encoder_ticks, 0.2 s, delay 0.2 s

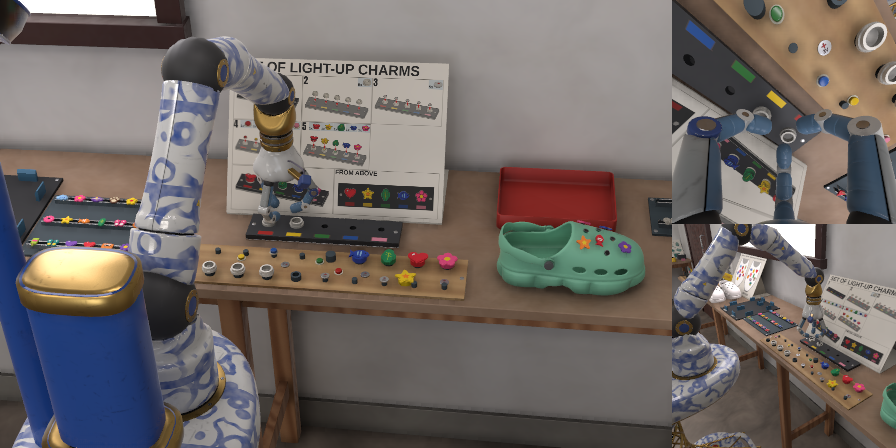R joints 7 34 -2 97 3 50 -114, 540 -72 51, 0 1 -100, -23 97 1, 31, tips 0 -23 132, 21 11 133, -20 12 132. Torso joints 450. Base. Camera -1129 -495 1236, 80 15 -58, 16 -99 -4
2128,2430,2020,3149,2078,2617,752,31,0,-23,132,21,11,133,-20,12,132,450,0,0,2048

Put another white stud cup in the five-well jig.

2081,2317,2054,3347,2055,2534,749,31,0,-23,132,21,12,132,-21,12,132,450,0,0,2048
